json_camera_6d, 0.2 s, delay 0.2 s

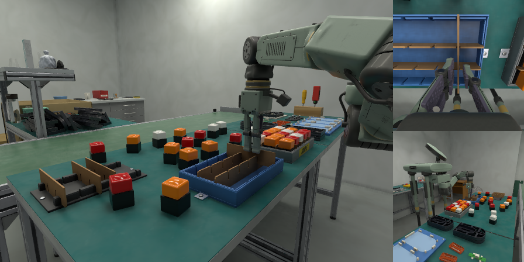R 160 38 616, 0 98 20, 65 -15 74, 17. Base. Camera 241, 0 -98 -21
{"arm": {"position": [0.160, 0.038, 0.616], "rotation": [-0.757, -0.134, 0.639, 0.653, -0.152, 0.742], "gripper": 0.017}, "base": [0.000, 0.000, 0.000]}

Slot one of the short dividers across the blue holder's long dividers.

{"arm": {"position": [0.162, 0.033, 0.631], "rotation": [-0.757, -0.133, 0.639, 0.653, -0.152, 0.742], "gripper": 0.017}, "base": [0.000, 0.000, 0.000]}
